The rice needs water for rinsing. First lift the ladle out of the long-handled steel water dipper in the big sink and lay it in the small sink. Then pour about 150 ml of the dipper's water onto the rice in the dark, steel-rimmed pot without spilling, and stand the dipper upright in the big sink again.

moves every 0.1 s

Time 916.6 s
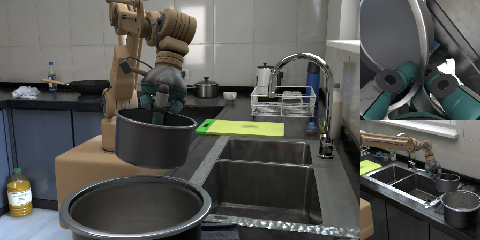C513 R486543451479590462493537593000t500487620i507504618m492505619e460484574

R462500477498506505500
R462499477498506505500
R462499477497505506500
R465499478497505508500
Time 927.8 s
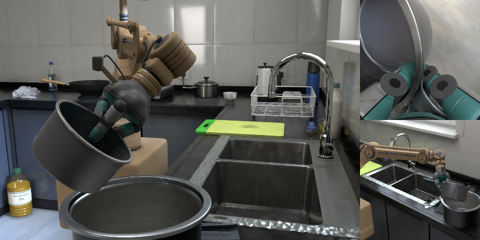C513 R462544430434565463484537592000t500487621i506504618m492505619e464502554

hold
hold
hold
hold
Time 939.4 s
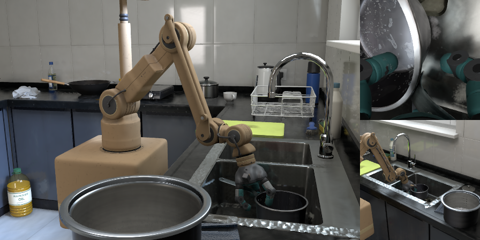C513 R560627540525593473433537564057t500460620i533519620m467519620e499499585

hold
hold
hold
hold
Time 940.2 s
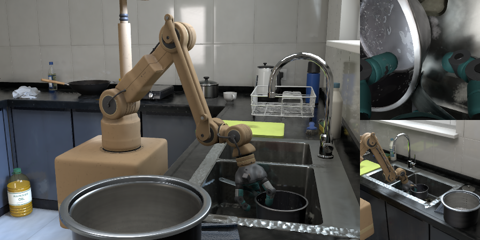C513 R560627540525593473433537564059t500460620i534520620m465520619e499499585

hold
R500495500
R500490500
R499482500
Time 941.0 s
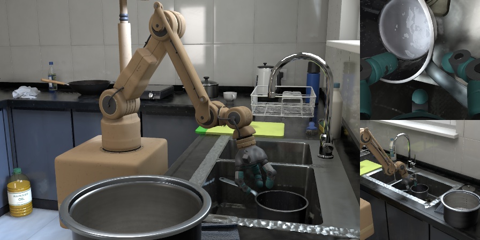C513 R560611540525593473433537564059t500460620i534520620m465520619e490489590

R497458500
R495454499
R494451498
R494451498
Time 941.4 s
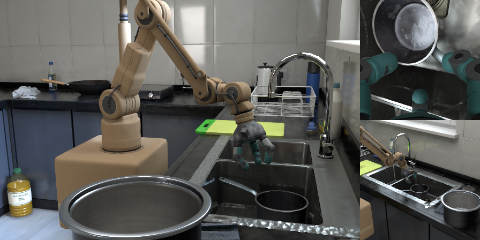C513 R558590539525593474433537564059t500460620i534520620m465520619e477479598

R494453498
R495460498
R496469499
R498479499
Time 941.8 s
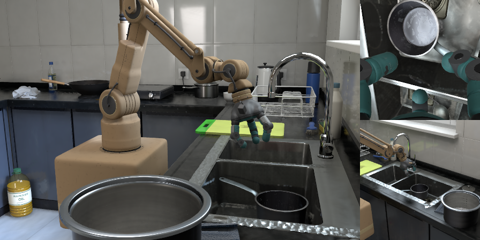C513 R556575539525593473433537564059t500460620i534520620m465520619e467474604

R499487499
hold
hold
hold
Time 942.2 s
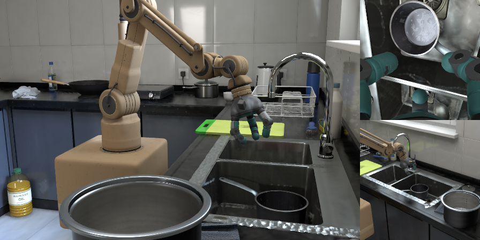C513 R556572538526593473433537564059t500460620i534520620m465520619e465473605

hold
hold
hold
hold
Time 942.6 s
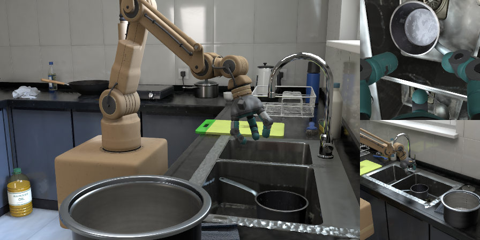C513 R556572538526593473433537564059t500460620i534520620m465520619e465473605

hold
hold
hold
hold
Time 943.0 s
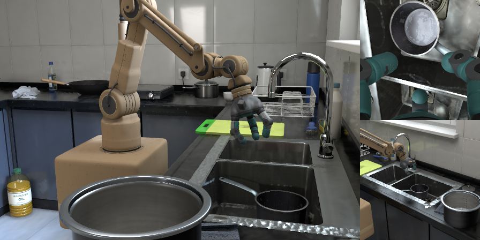C513 R556572538526593473433537564059t500460620i534520620m465520619e465473605

hold
hold
hold
hold
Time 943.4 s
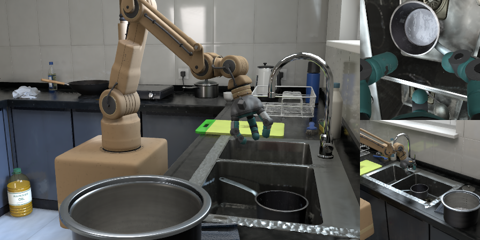C513 R556572538526593473433537564059t500460620i534520620m465520619e465473605

hold
hold
hold
hold
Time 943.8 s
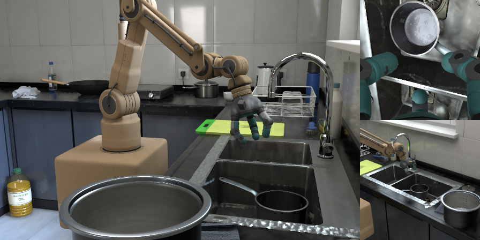C513 R556572539526593473433537564059t500460620i534520620m465520619e465473605

hold
hold
hold
hold
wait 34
done
